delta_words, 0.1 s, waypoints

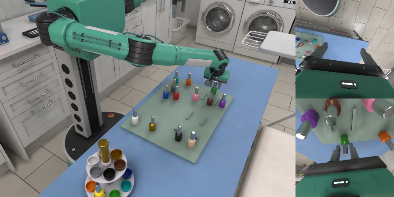R 351 658 963, 19 91 38, -89 0 45, 30. L 182 411 1346, 1 100 0, 52 0 85, 110. Base. Camera 721, 0 61 79, 100 -1 0

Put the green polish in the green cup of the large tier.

R right 0 close 30 L right 0 tipaway 0 B500500500
